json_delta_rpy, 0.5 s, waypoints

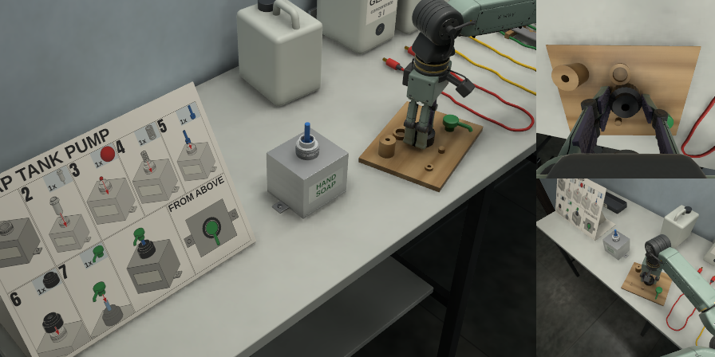R 655 124 37, 0 0 -100, 28 -96 0, 49. Camera -77 1159 1001, 57 -49 -66, -66 -75 -2

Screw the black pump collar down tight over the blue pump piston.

{"arm": {"position": {"x": 4.3, "y": 21.7, "z": 84.9}, "rotation": {"roll": 0.2, "pitch": -0.1, "yaw": 5.4}, "grip": 0.37}}
